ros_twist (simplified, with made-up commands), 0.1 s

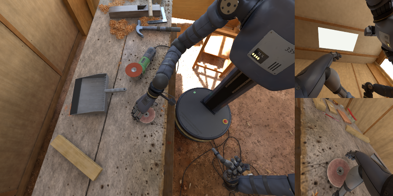R 529 -200 42, 0 6 -100, 100 0 0, 96, tips 15 -22 118, 21 115 118, 4 116 119, -12 116 116, -28 112 97. L 418 161 166, -4 -96 26, -9 -26 -96, 96, tips 15 26 115, 21 -120 116, 4 -120 117, -12 -120 113, -28 -117 93. Camera 659 -17 793, -23 -31 -92, -77 63 -1

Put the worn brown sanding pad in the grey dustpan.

right_twist: {linear: {x: 0.006, y: 0.005, z: -0.026}, angular: {x: 0.00, y: 0.00, z: 0.00}}
right_gripper: {position: 0.096}
right_thumb: {thumb_x: 0.000, thumb_y: 0.000, thumb_z: 0.000}
right_index: {index_x: 0.000, index_y: 0.000, index_z: 0.000}
right_middle: {middle_x: 0.000, middle_y: 0.000, middle_z: 0.000}
right_ring: {ring_x: 0.000, ring_y: 0.000, ring_z: 0.000}
right_little: {little_x: 0.000, little_y: 0.000, little_z: 0.000}
left_twist: {linear: {x: 0.000, y: 0.000, z: 0.000}, angular: {x: 0.00, y: 0.00, z: 0.00}}
left_gripper: {position: 0.096}
left_thumb: {thumb_x: 0.000, thumb_y: 0.000, thumb_z: 0.000}
left_index: {index_x: 0.000, index_y: 0.000, index_z: 0.000}
left_middle: {middle_x: 0.000, middle_y: 0.000, middle_z: 0.000}
left_ring: {ring_x: 0.000, ring_y: 0.000, ring_z: 0.000}
left_little: {little_x: 0.000, little_y: 0.000, little_z: 0.000}
